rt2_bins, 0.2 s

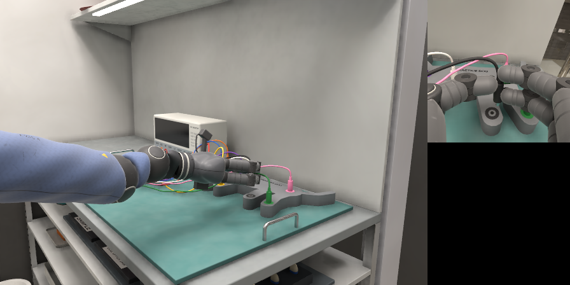R 884 201 999, 80 57 -19, 59 -81 7, 1, tips 0 -13 159, 15 8 160, -15 13 160. Base. Camera 854 -629 1230, -7 98 -19, 100 8 0

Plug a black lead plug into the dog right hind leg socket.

0 130 129 123 139 125 119 255 128 128 128 128 128 128 128 128 128 128 128 128
